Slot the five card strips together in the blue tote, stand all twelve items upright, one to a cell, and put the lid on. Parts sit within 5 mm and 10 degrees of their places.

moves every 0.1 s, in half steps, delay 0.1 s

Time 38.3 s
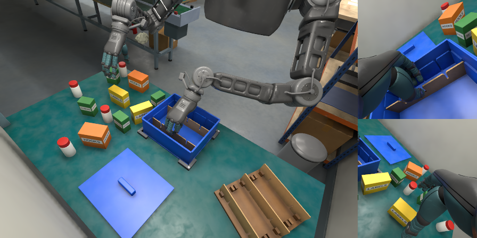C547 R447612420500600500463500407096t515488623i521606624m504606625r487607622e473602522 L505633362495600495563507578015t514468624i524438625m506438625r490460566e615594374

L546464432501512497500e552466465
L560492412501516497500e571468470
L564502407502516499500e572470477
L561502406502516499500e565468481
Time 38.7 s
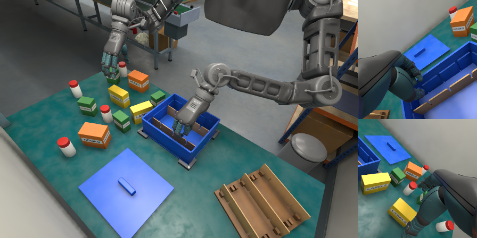C547 R448612420500600500463500407096t515488623i521606624m504606625r487607622e473602522 L516626347497600496570505571016t514469624i524438625m506437625r490460566e628587367

L561500406502516499500
L561500406501516497500
L562500408501516497500
L562500408502514499500
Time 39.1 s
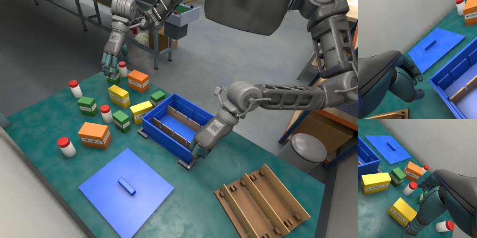C547 R447612420500600500463500407096t515488623i521606624m504606625r487607622e473601522 L529626326498600497578503562016t514469624i524438625m506437625r490460566e639580364

L561500406502514499500
L561500406501516497500
L562500408501516497500
L562502408502516499500
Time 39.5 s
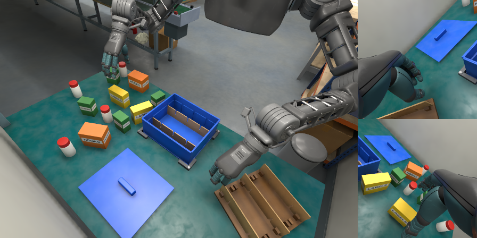C547 R447612420500600500463500407096t515488623i521606624m504606625r487607622e473601522 L543626306499600499585502553016t514469624i524438625m506437625r490460566e643575362

L561508409502516499500
L548518428499514498500
L525534460
L510536485
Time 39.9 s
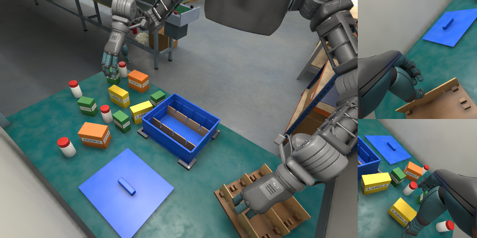C547 R448612419500600500463500407096t515488623i521606624m504606625r487607622e473601522 L555630288499600499590501544016t514469624i524438625m506437625r490460566e640574361

hold
hold
hold
hold
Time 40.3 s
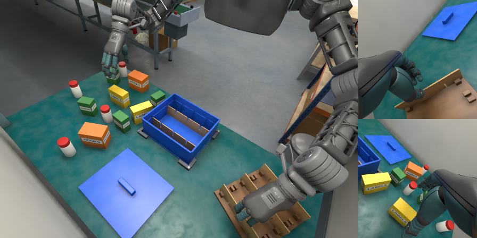C547 R447612420500600500463500407096t515488623i521606624m504606625r487607622e473601522 L555633288499600499590501544016t514469624i524438625m506437625r490460566e640575361

L500516500500502500500
L500530500t501495500i500504500m500504500
L501536502
L501532502t500495500i500504500m500504500
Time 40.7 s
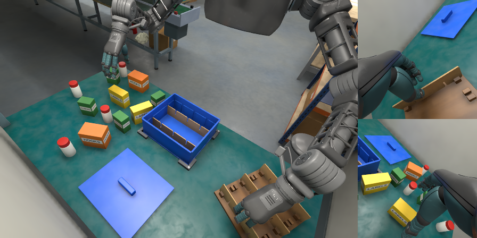C547 R447612420500600500463500407096t515488623i521606624m504606625r487607622e473601522 L555637288499600499590501543012t515467624i524439625m506439625r490460566e638576362

L500524500t500496500i500504500m500505500
L500512500t500496500i500504500
Lt500496500i500505500m500505500e501494495
Lt500496500i500505500m500505500
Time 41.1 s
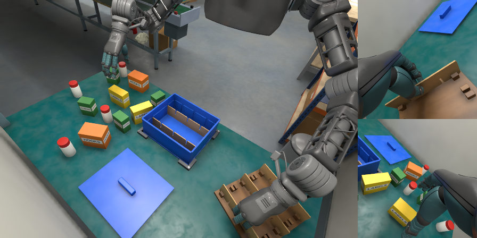C547 R447612420500600500463500407096t515488623i521606624m504606625r487607622e473602522 L555641288499600499590501543002t515461624i524444625m506445625r490460566e637577362

Lt500501500i500505500m501500500
Lt501491497i499503499m500503498r500500499
Lt502482493i498506497m499506496r500500497
Lt503475489i497508495m499509494
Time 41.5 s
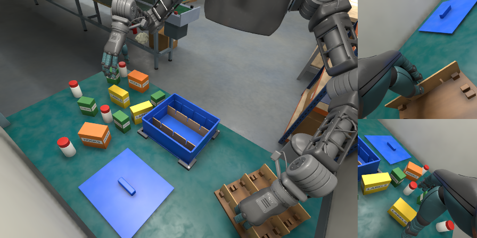C547 R447612420500600500463500407096t515488623i521606624m504606625r487607622e473602522 L555641288500600499590501543000t515460624i524447626m506446625r490459565e638577362

L500498500t503478490i497509495m499509495r500500497
L500482500t503478491i497511496m499510495r500500497
L500460500t502479491m499511495
L498432504500502500500i498512495r500500497
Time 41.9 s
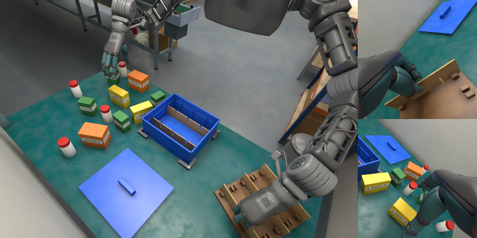C547 R447612420500600500463500407096t515488623i521606624m504606625r487607622e473602522 L555638288499600499590501543000t515459624i523446625m506446625r490459561e639575361

L492414514500504500500
L481418539502512499500r500499497
L469434562502520499500
L460460579500526500500
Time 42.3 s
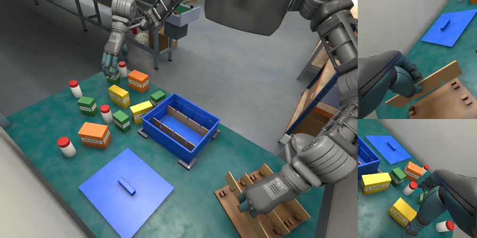C547 R447612420500600500463500407096t515488623i521606624m504606625r487607622e473602522 L552621294500600499593501537000t515459624i525447625m507446625r490459558e643571360

L456484588500528500500i497510496r500499498
L454498592502530499500
L452500593503530501500e494506501
L454500592501530502500e490504499
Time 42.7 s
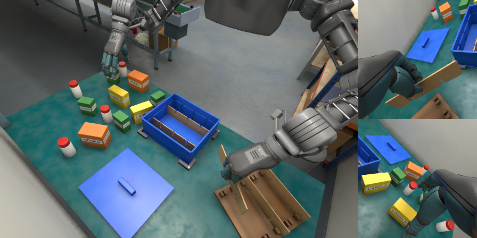C547 R447612420500600500463500407096t515488623i521606624m504606625r487607622e473602522 L543618313500600499599500516000t515459624i525447625m507446625r490458556e644572361

L456498591500530500500
L454500592500530500500
L451500591501530502500
L454500592502530499500
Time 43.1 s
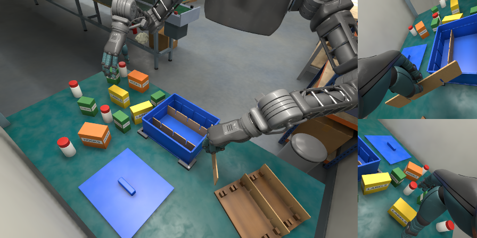C547 R447612420500600500463500407096t515488623i521606624m504606625r487607622e473602522 L531618335499600499600501491000t515459624i525447625m507446625r490458556e639574361

L456500591502530499500
L453500590500530500500
L454500592500530500500
L453498590501530502500
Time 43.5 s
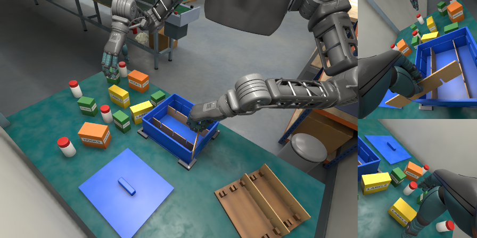C547 R447612420500600500463500407096t515488623i521606624m504606625r487607622e473602522 L522618353500600499596500471000t515459624i525447625m507446625r490458556e631577361

L457500585501528502500e453504499
L465500567500522500500e461502500
L477500544500516500500
L488500523t503479491r500499500
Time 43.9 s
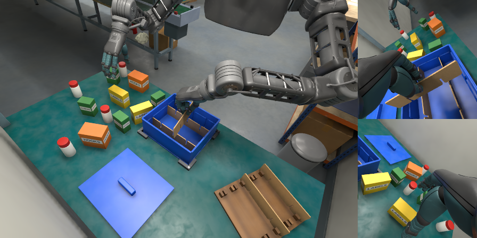C547 R447612420500600500463500407096t515488623i521606624m504606625r487607622e473602522 L513618370499600499588501452000t515459624i525447625m507446625r490458556e622578361

hold
hold
hold
L499504498502498508500
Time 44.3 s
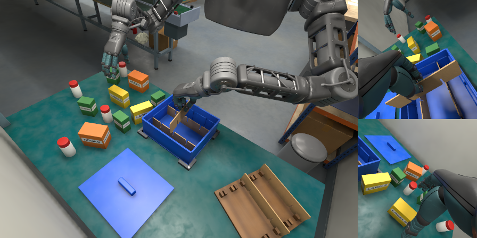C547 R447612420500600500463500407096t515488623i521606624m504606625r487607622e473602522 L513618371499600500588501452000t515459624i525447625m507446625r490457556e622579361

L499510498504496514500
L502518499503498510500
L500520500
L498520501501506502500
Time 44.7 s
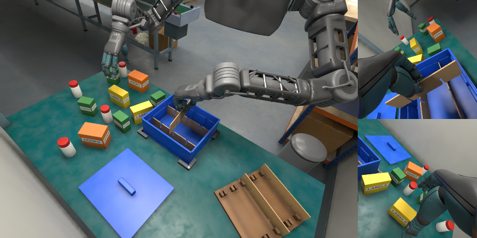C547 R448612420500600500463500407096t515488623i521606624m504606625r487607622e473602522 L513621371493600501588507453000t515459624i525447625m507446625r490457556e625581363

L498518501501510502500
L500514500500512500500
L502512499500512500500
L499512498500512500500
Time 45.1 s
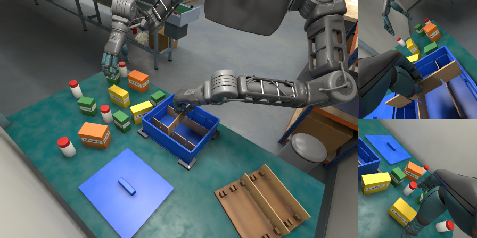C547 R447612420500600500463500407096t515488623i521606624m504606625r487607622e473602522 L512624371492600502584508447000t515459624i525447625m507446625r490457556e623582364

L500512500500510500500
L500510500500508500500
L500510500
L500510500500502500500
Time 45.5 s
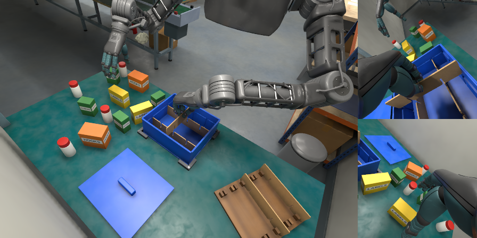C547 R447612420500600500463500407096t515488623i521606624m504606625r487607622e473602522 L512627371492600503580508441000t515459624i525447625m507446625r490457556e622583364

L500514500
L500520500
L500526500
L500534500
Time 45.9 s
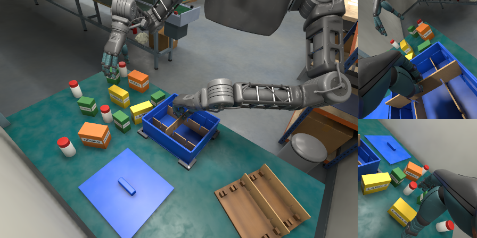C547 R447612420500600500463500407096t515488623i521606624m504606625r487607622e473602522 L512631371492600503580508441000t515459624i525447625m507446625r490457556e622585365

L502540499
L499542498
L499540498
L499534498
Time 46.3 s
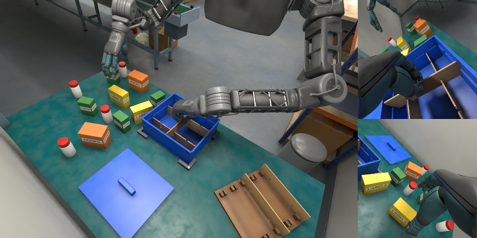C547 R447612420500600500463500407096t515488623i521606624m504606625r487607622e473602522 L512639371492600503580508441000t516459624i525447625m507446625r490457556e621587367

L500528500
L502520499
L500512500
L499506498
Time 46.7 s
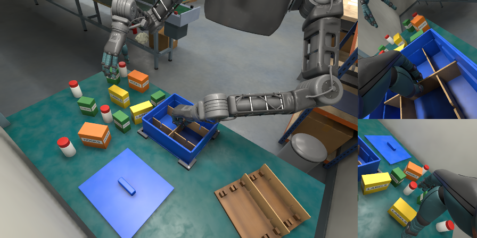C547 R447612420500600500463500407096t515488623i521606624m504606625r487607622e473602522 L512643371492600503580508441000t515459624i525447625m507446625r490457556e621589368

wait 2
Lt503484494i497508497m498509496
Lt501495498i499503499m499503499
Lt500501500i500499500m500499500
Lt500503500i501497500m501497500
Lt500504500i501495500m501495500
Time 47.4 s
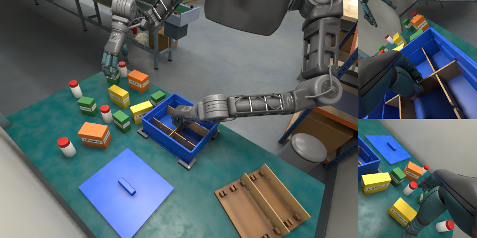C547 R447612420500600500463500407096t515488623i521606624m504606625r487607622e473602522 L512643371492600503580508441001t515461624i524446625m507445625r490457556e621589368

L500500500t500507500i500493500m500493500r500502504
L500498500i499495500m499495500r500501505
Lm499498500r500501505
Lt500501500r500501505
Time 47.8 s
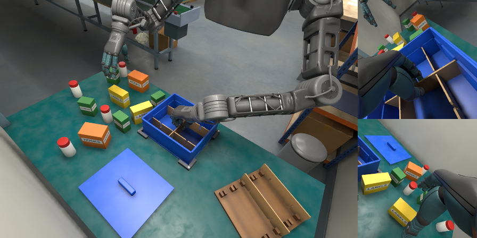C547 R447612420500600500463500407096t515488623i521606624m504606625r487607622e473602522 L512643371492600503580508441014t515467624i524439625m507438625r490458560e621589368

L500498500r500501505
L500494500r500501504
L500478500
L502456499t500501500i500499500m500499500
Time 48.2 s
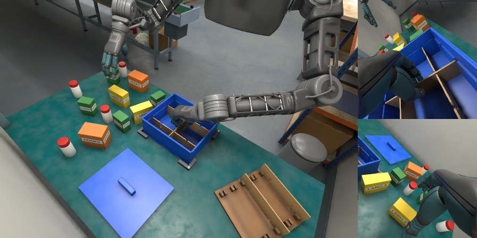C547 R447612420500600500463500407096t515488623i521606624m504606625r487607622e473602522 L512642371492600503580508441014t515468624i524439625m507439625r490459565e621588368

L507432492499498498500e513470479
L517420481499492498500e523464475
L537444456500482500500e546472483
L558480434502472499500
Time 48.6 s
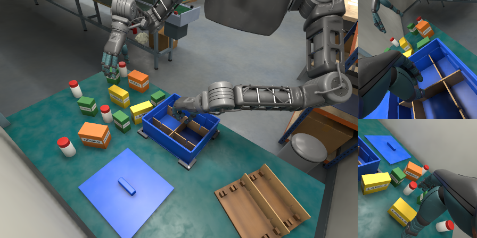C547 R447611420500600500463500407096t515488623i521606624m504606625r487607622e473601522 L515627368492600502583507444016t515469624i524438625m507438625r490460566e627582363

L570498422502466496500
L571502419501466497500
L567500417501466497500
L568502419501466497500
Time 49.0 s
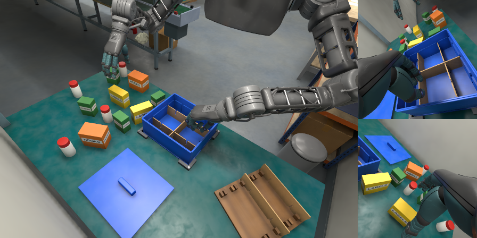C547 R447612420500600500463500407096t515488623i521606624m504606625r487607622e473601522 L532626349494600501595506470016t515469624i524438625m507438625r490460566e642579364

L568500419501466497500
L569500420501466497500
L568500419501466497500
L568502419498464497500e541474504
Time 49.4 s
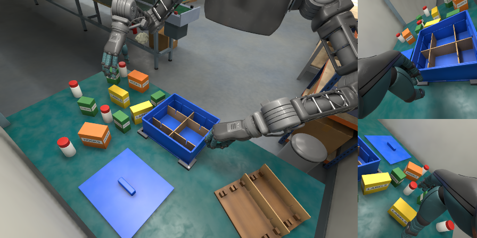C547 R447612420500600500463500407096t515488623i521606624m504606625r487607622e473601522 L545626333495600500600505492016t515469624i524438625m507438625r490460566e653575366

L570502418498464497500
L570500418501466497500
L568500419501466497500
L568502421501466497500
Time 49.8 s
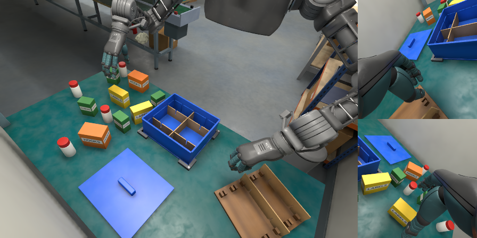C547 R447612420500600500463500407096t515488623i521606624m504606625r487607622e473602522 L560626315497600500598503518016t515469624i524438625m507438625r490460566e661570367

L568506421499468498500
L562512427499470498500
L541526451499480498500
L517536478499490498500
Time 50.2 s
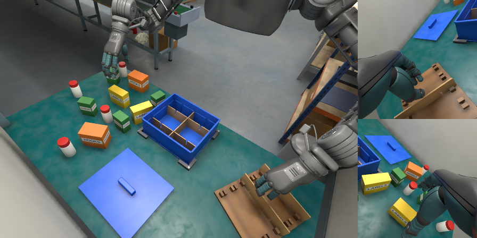C547 R448612420500600500463500407096t515488623i521606624m504606625r487607622e473602522 L574628299499600500591501541016t515469624i524438625m507438625r490460566e663570368

L504528495
hold
hold
hold
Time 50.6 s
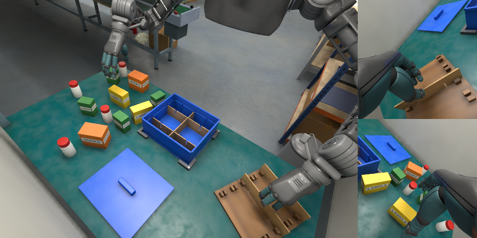C547 R447612420500600500463500407096t515488623i521606624m504606625r487607622e473602522 L576633297499600499590501543016t515469624i524438625m507438625r490460566e662571368

L500514500
L500528500t500495500i500505500m500505500
L498534501
L500532500i500505500m500505500
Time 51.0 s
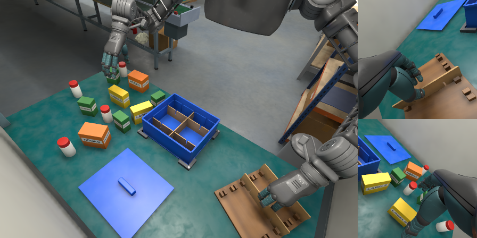C547 R447612420500600500463500407096t515488623i521606624m504606625r487607622e473602522 L576637297499600499590501543012t515467624i524440626m507440625r490460566e661573368

L500524500t500496500i500505500m500505500
L500512500t500496500i500505500m500505500
L500504500t500496500i500506500m500505500
Lt500499500i500503500m500502500
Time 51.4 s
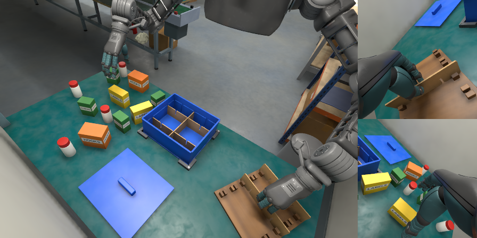C547 R447612420500600500463500407096t515488623i521606624m504606625r487607622e473602522 L576641297499600499590501543001t515462624i524446626m507446626r490460566e660574368

Lt500492497i499504498m499503498r500500499
Lt501483493i498507496m499507496r500500497
Lt502477490i497510495m499509494
Lt503479491r500500497
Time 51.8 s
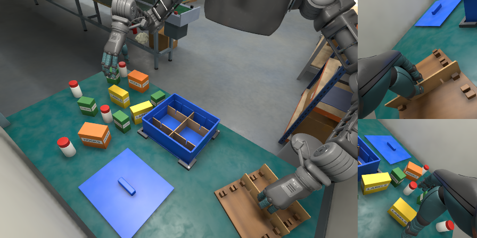C547 R447612420500600500463500407096t515488623i521606624m504606625r487607622e473602522 L576641297499600499590501543000t515460624i524447625m506447625r490459564e660574368

L500490500i497511496m499510495r500500497
L500472500
L498446501r500500497e512474493
L492422507500504500500
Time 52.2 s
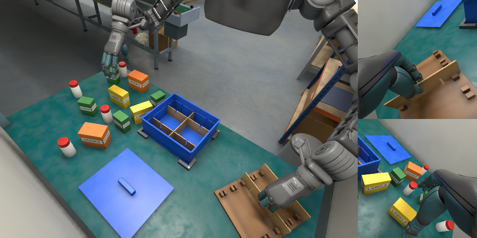C547 R447612420500600500463500407096t515488623i521606624m504606625r487607622e473602522 L576637297499600499590501543000t515460624i524447625m506447625r490459561e662571368

L481414523502510499500r500499497
L465426543502518499500
L453448562500526500500
L443472573500532500500r500499498
